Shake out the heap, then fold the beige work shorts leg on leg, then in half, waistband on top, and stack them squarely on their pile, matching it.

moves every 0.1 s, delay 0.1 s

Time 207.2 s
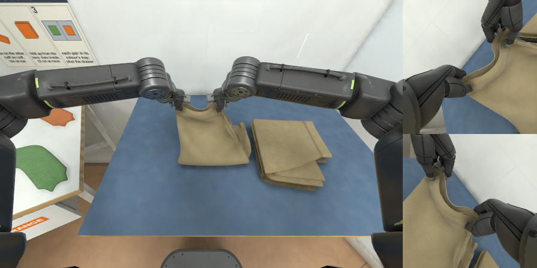C549 R518592352500600499475501597001t516542601i517557605m503555604r490549602l477553592e594547298 L484592351500600500476500403000t514450600i520439605m503441605r490443602l477442592e409544297 E500549

hold
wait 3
R500500500 L500500501
R500501503499500500500 L500501503499500500500
R501503507498500499500 L500504506498500501500
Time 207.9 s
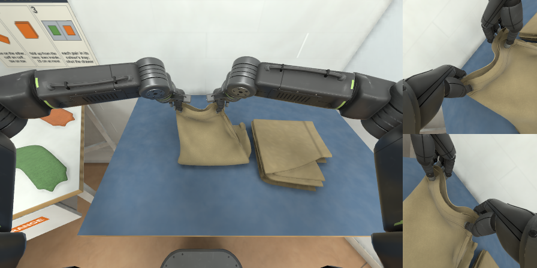C549 R518592352500600499475501597001t516542601i517557605m503555604r490549602l477553592e594547298 L484592351500600500476500403000t514450600i520439605m503441605r490443602l477442592e409544297 E500549

R501506511497500499500 L500506510496500501500
R501509515495500499500 L499510515495500501500
R501512518494500498500 L499512518494500501500
R502514521493500498500 L499515521493500502500
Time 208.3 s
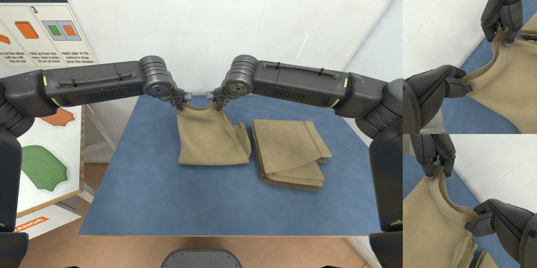C549 R519594356501600495475505597001t516542601i517557605m503555604r490549602l477553592e592548299 L484594354499600495476495403000t514450600i520439605m503441605r490443602l477442592e411545298 E500549

R502516523493500498500t500515492i500485496m501496499 L499517523492500502500
R502518524492500498500t500519488i500482494m501495498 L499518523492500502500
R502520523492500498500t501523485i499480493m501493497 L499519523492500502500
R502520522493500497500t502526482i499478492m500492497 L499520522492500502500
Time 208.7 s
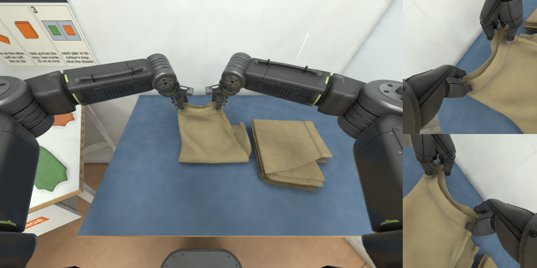C549 R519600363503599485475515596001t516542601i518557605m504555604r490549602l477553592e585551302 L484600362497599485476485404000t514450600i520439605m503441605r490443602l477442592e418548302 E500549

R502520521494500498500t503529478i499476490m500491496r500499499 L499521521493500502500
R502521520496501498500t503530476i500475489 L499522519496499502500
R502522518i500474489r500497499l500499500 L498522518498498501500
R503524517500502499500t504529477r500496499 L497524517
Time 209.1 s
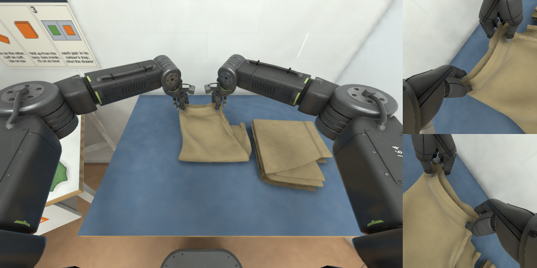C549 R520607371505597477476524594000t516544601i515557605m503553604r490549601l477553592e577555305 L484608369495597476477476406000t514449600i521439605m503441605r490443602l477442592e426553305 E500549

R503525516 L497524517501498501500e519512505
R503526516501502499500r500501500 L498526516501498501500
R503526514501502499500r500503501 L498526515
R503525513 L497526512501498500500
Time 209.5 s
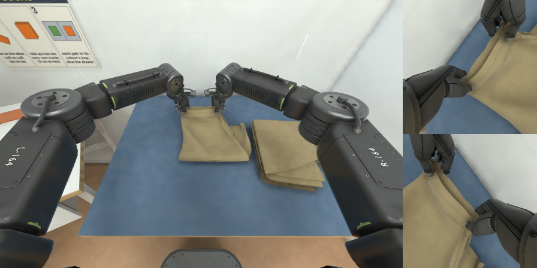C549 R520616376505597476477525594000t515544600i513557605m503553604r490546601l476552592e570560307 L484616375495597475479475406000t514449600i521438605m503441605r490443602l477442592e432558307 E500549

R502524510r500499500 L497524510
R502520508 L497520508
R503517505 L498516505
R503511503r501500500 L498511503
